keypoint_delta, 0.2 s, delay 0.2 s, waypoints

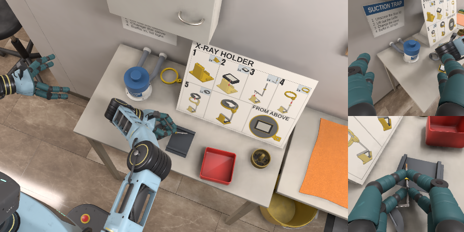R -12 1217 455, 80 60 -8, -10 0 -100, 0, tips 19 -6 131, 19 7 131, -19 11 132, -19 -6 131. L -370 997 551, 81 43 41, 46 0 -89, 112, tips 19 66 131, 19 -66 131, -19 -66 131, -19 66 131. Base. Camera 1252, 0 92 38, 100 0 0

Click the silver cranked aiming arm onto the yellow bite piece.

R500469500498503501499503501t500503498i500495498m500493498r500504498 L500500500501501499501500499 B500500500
